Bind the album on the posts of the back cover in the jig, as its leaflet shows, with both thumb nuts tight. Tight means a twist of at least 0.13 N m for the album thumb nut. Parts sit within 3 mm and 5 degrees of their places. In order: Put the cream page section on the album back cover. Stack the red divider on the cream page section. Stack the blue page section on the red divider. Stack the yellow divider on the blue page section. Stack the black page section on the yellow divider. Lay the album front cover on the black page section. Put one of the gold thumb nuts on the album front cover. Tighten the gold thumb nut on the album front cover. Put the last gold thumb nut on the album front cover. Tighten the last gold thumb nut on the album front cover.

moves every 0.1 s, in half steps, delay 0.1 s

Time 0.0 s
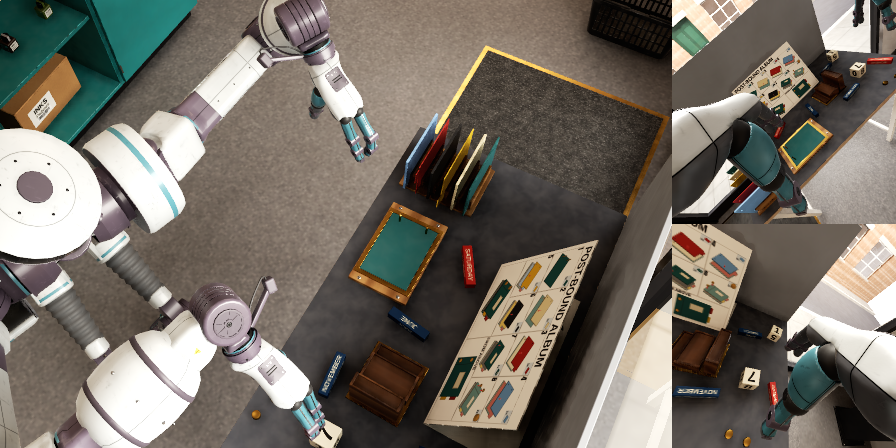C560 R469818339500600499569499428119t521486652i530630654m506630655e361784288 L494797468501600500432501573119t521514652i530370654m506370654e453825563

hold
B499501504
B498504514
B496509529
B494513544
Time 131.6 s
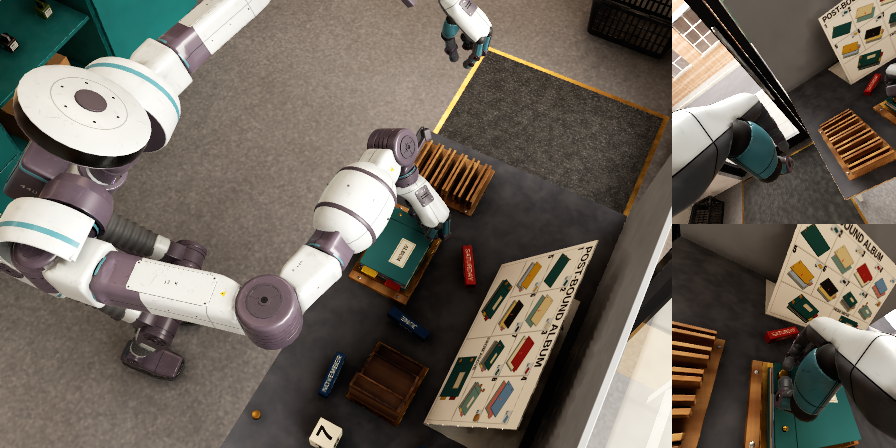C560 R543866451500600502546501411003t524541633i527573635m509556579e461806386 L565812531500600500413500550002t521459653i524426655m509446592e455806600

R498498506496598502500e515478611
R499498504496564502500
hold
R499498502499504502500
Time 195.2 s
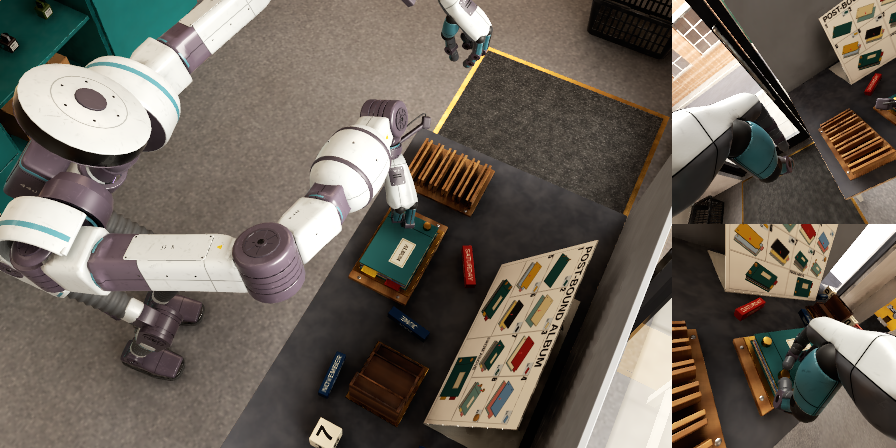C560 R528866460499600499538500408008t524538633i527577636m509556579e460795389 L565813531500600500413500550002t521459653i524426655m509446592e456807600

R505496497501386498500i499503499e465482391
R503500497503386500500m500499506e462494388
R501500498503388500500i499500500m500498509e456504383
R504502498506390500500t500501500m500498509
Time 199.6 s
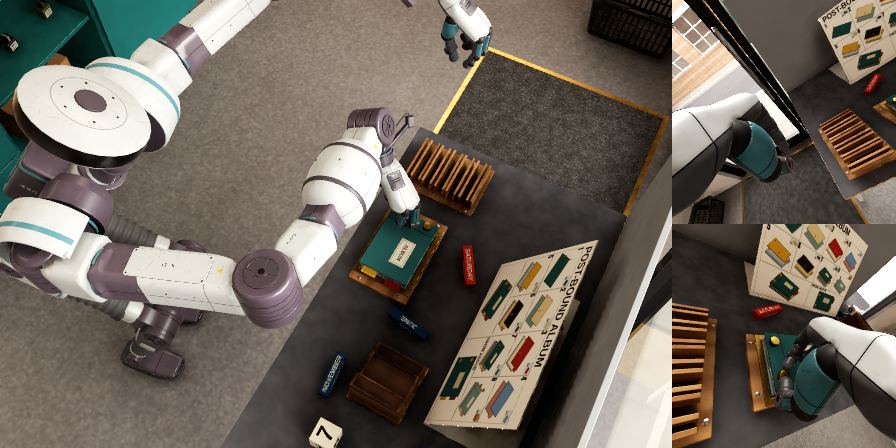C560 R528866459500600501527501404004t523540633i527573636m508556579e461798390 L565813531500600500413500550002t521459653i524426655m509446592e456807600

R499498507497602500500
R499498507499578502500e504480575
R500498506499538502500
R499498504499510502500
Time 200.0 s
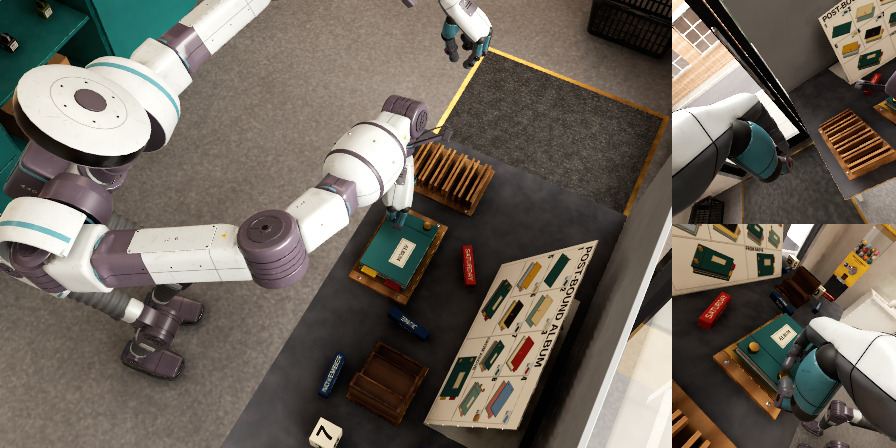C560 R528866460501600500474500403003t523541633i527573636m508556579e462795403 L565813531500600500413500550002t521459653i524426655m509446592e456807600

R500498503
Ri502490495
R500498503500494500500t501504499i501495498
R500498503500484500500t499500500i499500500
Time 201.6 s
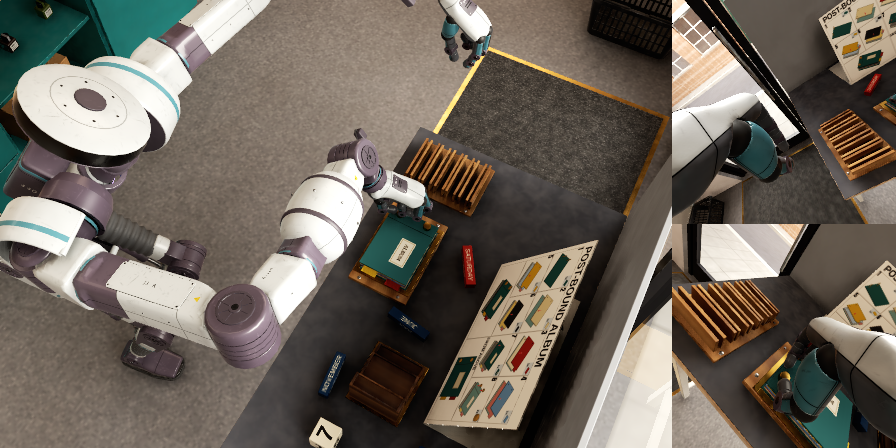C560 R529866459499600498600501502009t524537634i526579636m508555590e449795358 L565813531500600500413500550002t521459653i524426655m509446592e456806600

R504500501506414500500m500500502
R504500501504420501500m500500501
R504500501504426501500m500500501e491540471
R503502500504428501500
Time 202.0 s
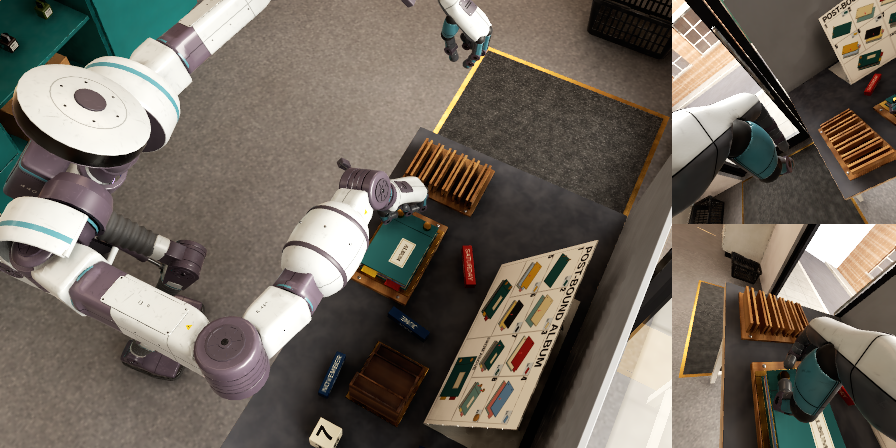C560 R529866460500600498582501557009t524537634i526579636m508554592e446802350 L565813531500600500413500550002t521459653i524426655m509446592e456806600

R503500500504430501500
R503502503503430503500e513582503
R502500504503430503500e523606522
R500502506502424504500e530628545
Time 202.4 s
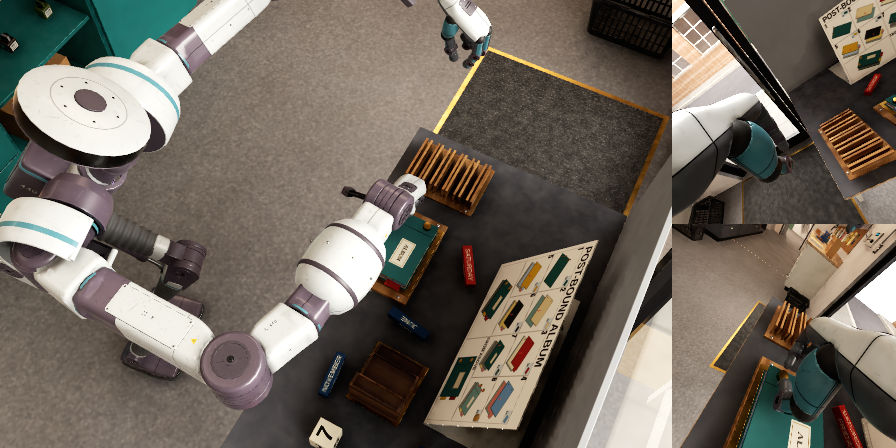C560 R529865460501600499545500589009t524537634i526579636m508554593e448818350 L565813531500600500413500550002t521459653i524426655m509446592e456806600

R499502504502416504500e537630571
R498506506502414504500e541604591
R499504504500442503500
hold
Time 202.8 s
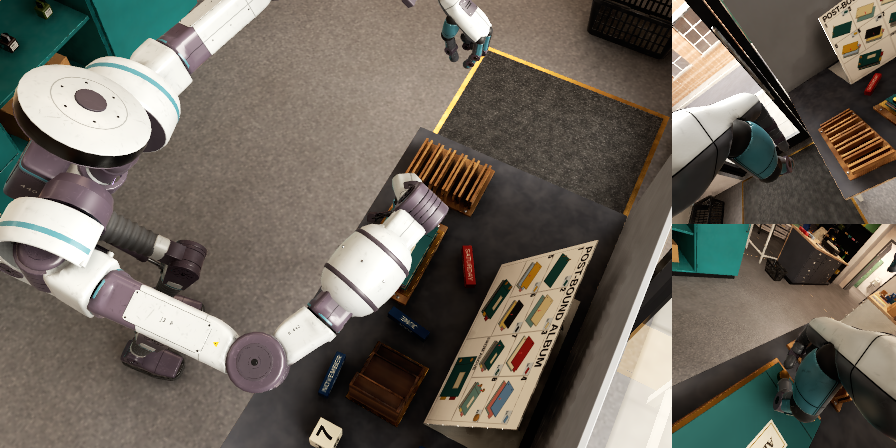C560 R530866461501600501493499600009t524537634i526579636m508554593e454838363 L565813531500600500413500550002t521459653i524426655m509446592e456806600

Rt501500500
hold
Rt500502500i500498500
R502502501499502502500t500505500i501495500
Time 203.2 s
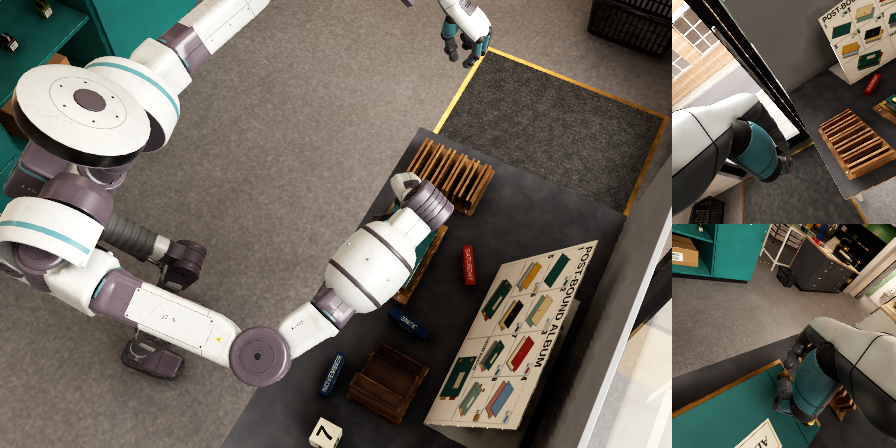C560 R529866461501600500492500600008t524538634i526578636m508554593e454837364 L565812531500600500413500550002t521459653i524426655m509446592e456806600

R502500501500506500500i501495500
R499500502500508500500t500499500i501495500
R499500502500510500500i500495500
R499502502500518500500i500498500
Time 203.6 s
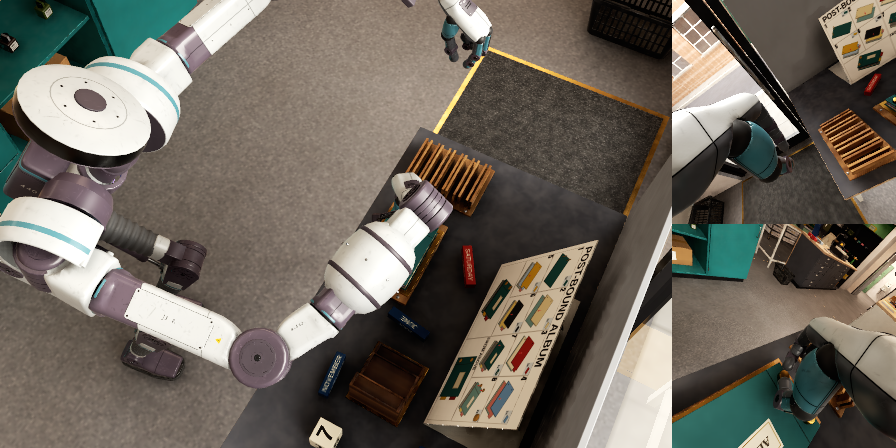C560 R529866461500600500497500600005t524538634i527572636m508554593e454837363 L565813531500600500413500550002t521459653i524426655m509446592e456806600

R501502498500528500500t500504498i500498498m500500499
R501502496500550500500t501506498m500500497
R501500496500572500500t501506498i500498499m500499496
R500500494500584500500m500500496e472476444
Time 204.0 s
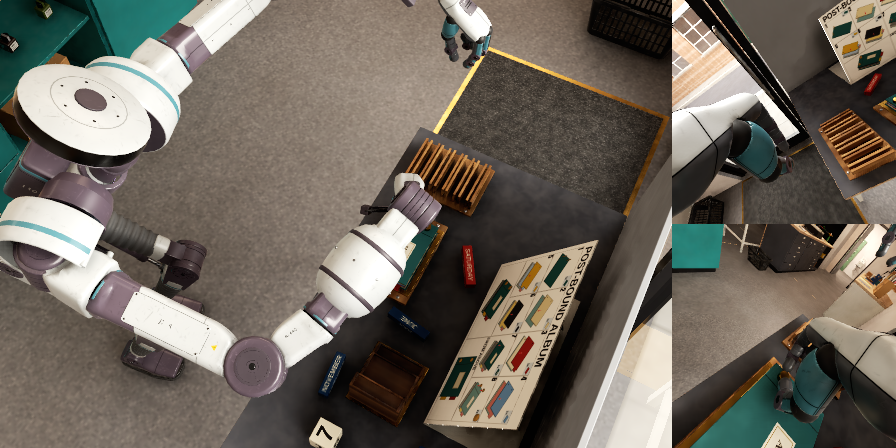C560 R530866460499600499531501595003t524539633i527572635m509554590e451837356 L565813531500600500413500550002t521459653i524426655m509446592e456806600

R498500496501584498500i501496499m500500496e477482456
R497500497500584497500t501505498i501495498m500500497
R497502497500584497500i501494497m500500497
R497502497498586499500
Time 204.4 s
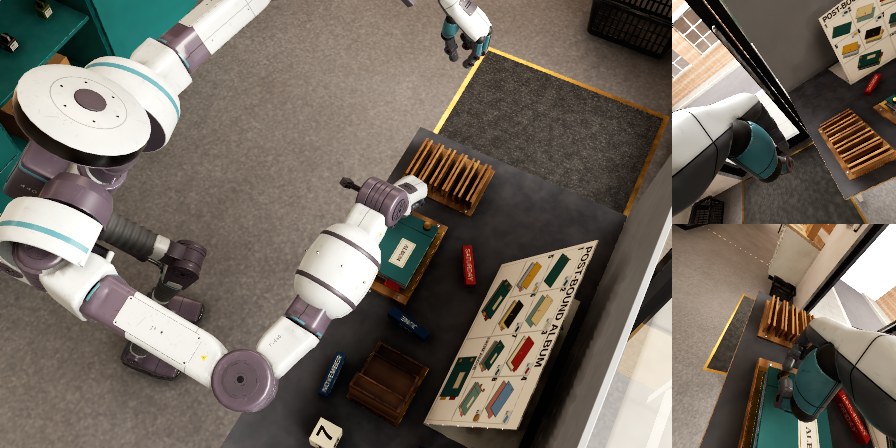C560 R529866460499600500579501561003t524540633i527572636m509554586e447832350 L565813531500600500413500550002t521459653i524426655m509446592e456806600

R496502499498590499500t501507498i501493497m500501497
R496502499498594499500
R494502500498598499500i501492496m500501497
R496502502496602499500t502508497i502491496m500500497e540484574
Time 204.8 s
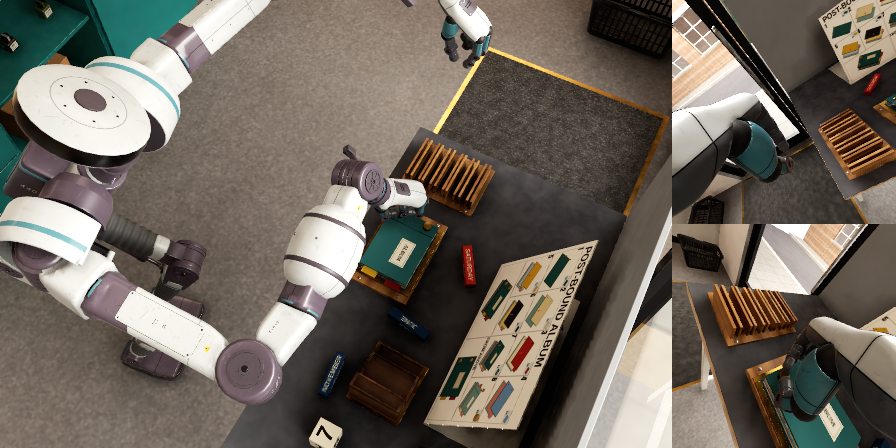C560 R529866459499600501600501499003t524541633i527573636m509555583e451830356 L565813531500600500413500550002t521459653i524426655m509446592e456806600

R495502503496602499500e543462587
R493502505496602502500e539418589
R495500506496602502500i501491495m500501498e533376597
R495500506494604500500e525364609
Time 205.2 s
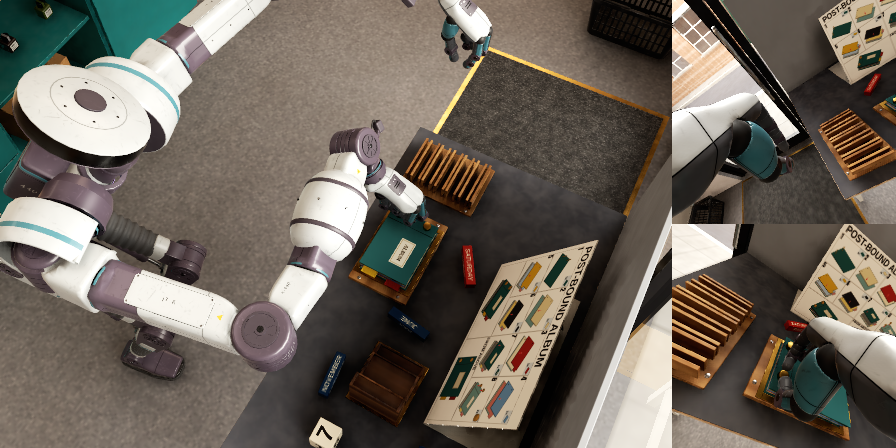C560 R528866459500600502574501433003t524541633i527573636m509555580e459815373 L565813531500600500413500550002t521459653i524426655m509446592e456806600

R496500507494604500500e518372621
R498498506496604502500e513412617 Le500502500
R498498506499604502500e515470602 Le500502500
R499498504499602502500e512484597
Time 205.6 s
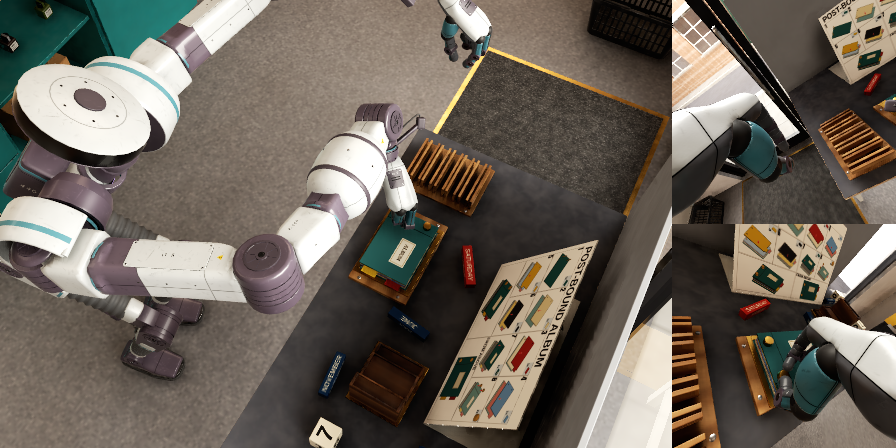C560 R527866460501600501508501400003t525541633i527573636m509556579e462798394 L565813531500600500413500550002t521459653i524426655m509446592e456807600

R499498504497576503500e503476574
R499498504497538500500
R500498503
hold
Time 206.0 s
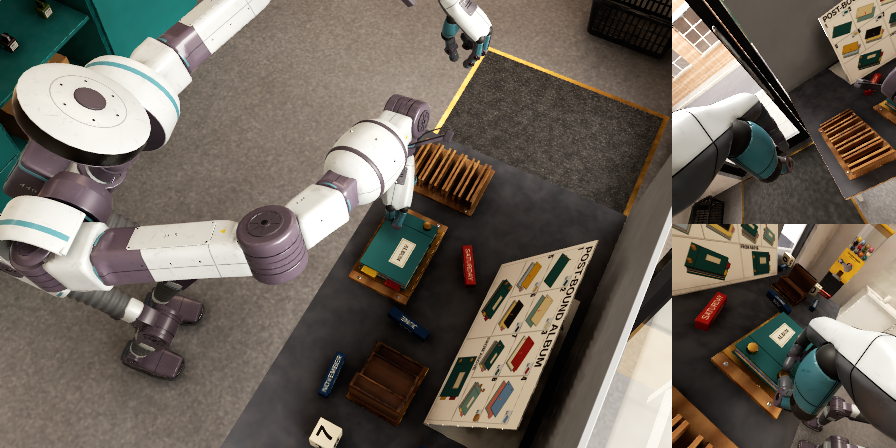C560 R527866460501600500474500404003t525541633i527573636m509556579e462795403 L565813531500600500413500550002t521459653i524426655m509446592e456806600

Ri502490495
R499498502500494503500t500503499i501495498
R500498500500484503500t500499500i500500499
R500500500500474500500i500501500e498506477
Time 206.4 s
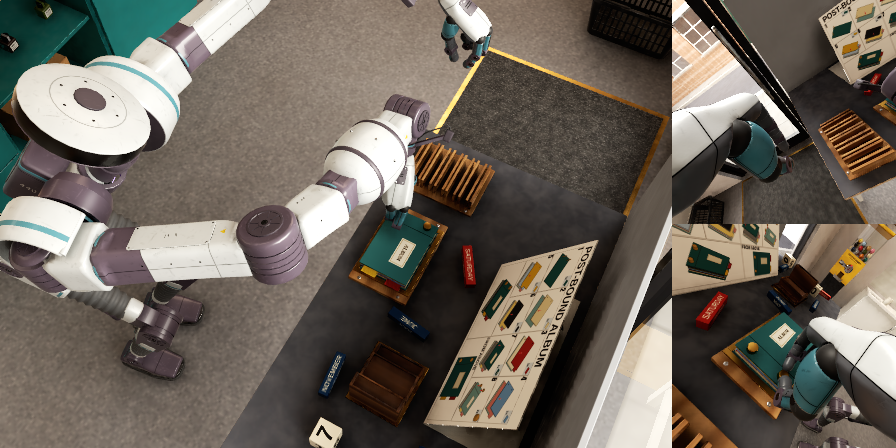C560 R527866460500600500479500402003t525541633i527573636m509556579e462795403 L565813531500600500413500550002t521459653i524426655m509446592e456806600

R500500500500466500500i500501500
R501502498500442500500t500498500i500501500e495504454
R503500497500414500500t500498500i500502500e489500427
R501502496500394500500t500496500i499505500
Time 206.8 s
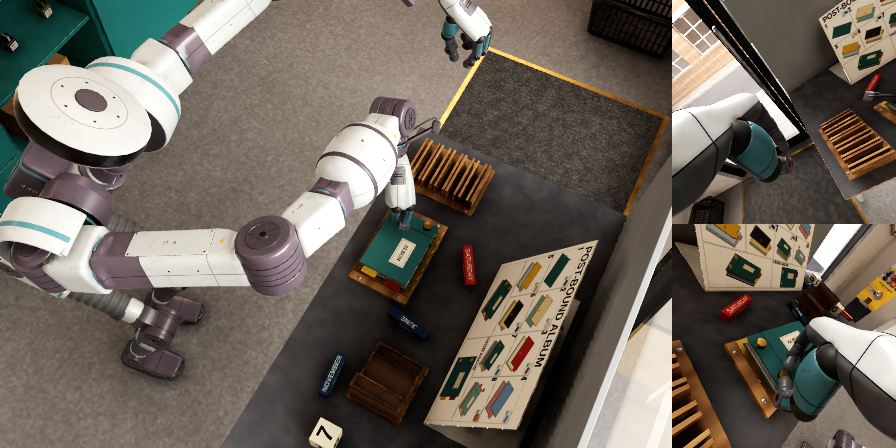C560 R528866460499600499519500402006t525540633i527575636m509556579e461795394 L565813531500600500413500550002t521459653i524426655m509446592e456807600

R501498496501388498500t500498500
R503500497503386500500m500499505e465482391
R504500498503386500500i500500499m500498509
R504500498503388500500m500498509e457504387
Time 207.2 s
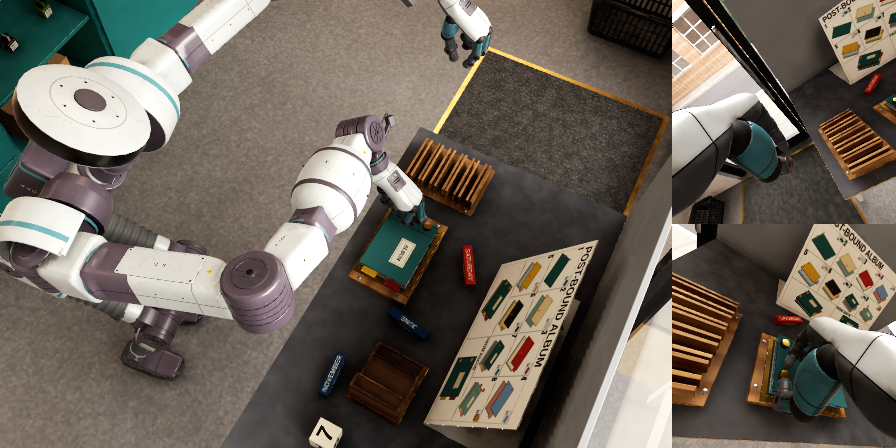C560 R528866460499600498584500446009t525537633i526579636m509555584e455793373 L565812531500600500413500550002t521459653i524426655m509446592e456806600

R504502498506390500500m500500507
R504500498506396500500m500500505e458528401
R503500497506406500500m500500504
R504498498504412501500e474532441
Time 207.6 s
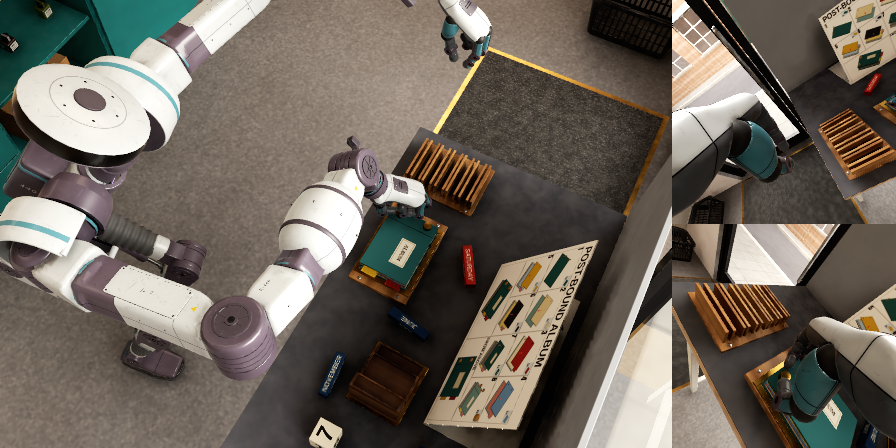C560 R529866460500600498598501517009t525537633i526579635m509554592e448797355 L565813531500600500413500550002t521459653i524426655m509446592e456806600

R504500501504420501500
R504502501504426501500
R504502501504428501500e499548483
R503500500504428501500
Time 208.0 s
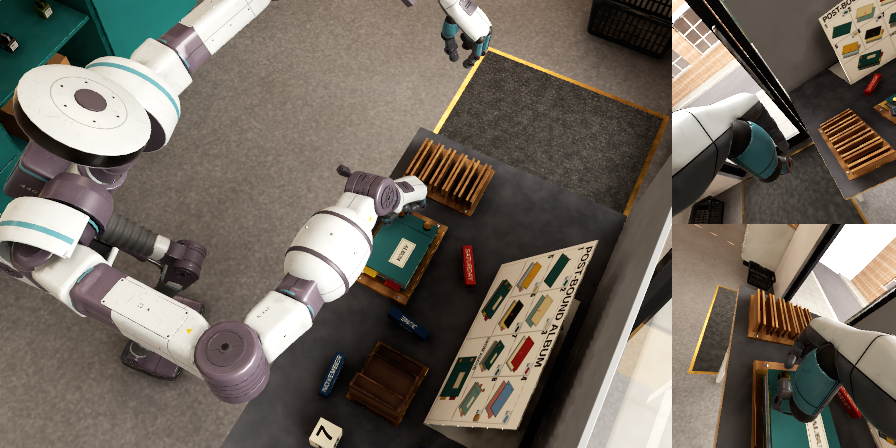C560 R529866460500600498575501567009t525537633i526579635m509554593e446805349 L565813531500600500413500550002t521459653i524426655m509446592e456807600

R502500504504430501500e511578502
R499504504503430503500e521606518
R500504506502424504500e529626543
R502502504500416503500e535628570
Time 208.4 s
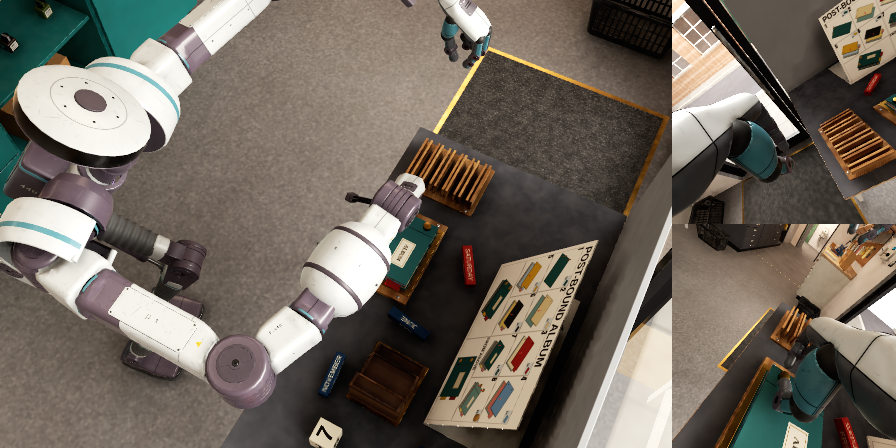C560 R529865461501600499532500595009t525537633i526579635m509554593e449824352 L565812531500600500413500550002t521459653i524426655m509446592e456807600

R499504504500414503500e538604588
R497504503500442503500
hold
Rt499500500
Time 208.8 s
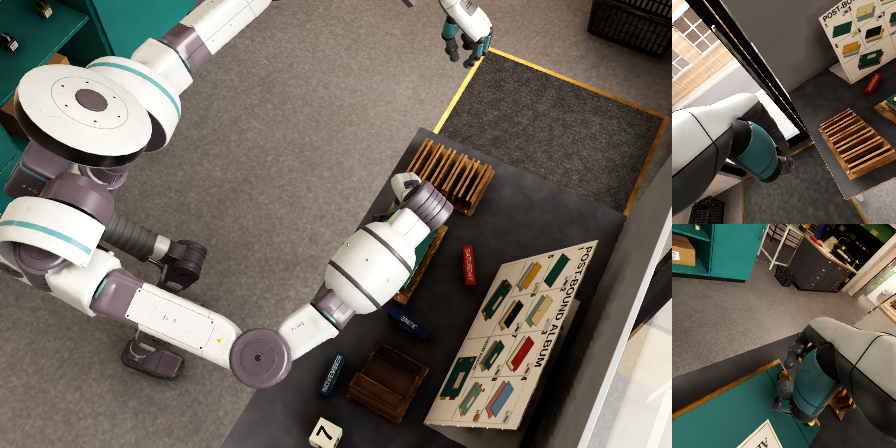C560 R530866461501600500492500600009t525537633i526579635m509554593e454838364 L565813531500600500413500550002t521459653i524426655m509446592e456807600

hold
Rt499501500i500498500
R502502501499502502500t500505500i501495500
R501502498500506500500
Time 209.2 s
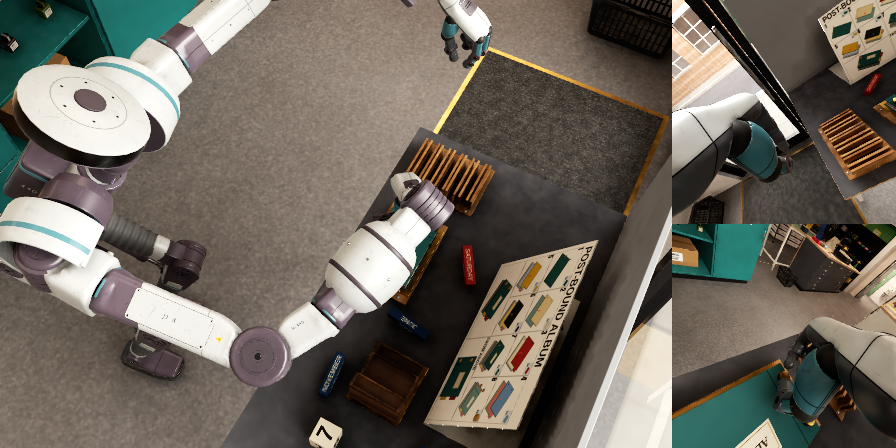C560 R529866461500600500492500600006t524539633i526577635m509554593e455837364 L565813531500600500413500550002t521459653i524426655m509446592e456807600

R501500498500508500500t500499500i500495500
R500502500500510500500i500495500
R499500502500518500500t500499500i500499500
R500502497500528500500t501503499i501498499m500500499
